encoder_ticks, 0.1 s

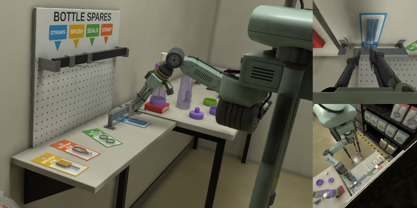R joints 94 78 -72 118 79 -82 17, 687 -256 88, 52 4 -86, -6 100 0, 26. Torso joints 612. Base. Camera 43 972 508, 40 -87 -29, -88 -45 13
3116,2938,1233,3389,2942,1117,2241,26,612,0,0,2048

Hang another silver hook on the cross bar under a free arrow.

3114,2936,1229,3389,2936,1119,2242,26,612,0,0,2048
